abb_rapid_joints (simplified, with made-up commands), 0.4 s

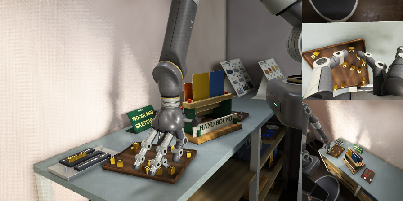R joints -4 34 -4 132 13 16 -83, 450 14 939, 2 3 -100, 45 89 4, 26, tips 0 -26 175, 30 124 157, 0 23 178, -30 125 157. Torso joints 900. Base. Camera 293 763 1297, 27 -94 -21, -96 -26 -5
MoveAbsJ [-4.3,33.8,-4.0,131.6,13.1,16.5,-83.0], v10, fine, tool0;
g_MoveTo 25.5;
Set_thumb [0.0,-25.9,175.4];
Set_index [30.3,124.5,157.0];
Set_middle [0.0,22.9,177.6];
Set_ring [-30.3,125.0,156.5];
Set_torso [900.2];
Set_base [0.0,0.0,0.0];

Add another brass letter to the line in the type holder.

MoveAbsJ [-3.0,36.2,-2.8,131.2,13.7,14.2,-83.2], v50, fine, tool0;
g_MoveTo 24.9;
Set_thumb [0.0,-24.3,175.4];
Set_index [30.3,124.6,156.9];
Set_middle [0.0,21.6,177.6];
Set_ring [-30.3,125.8,156.1];
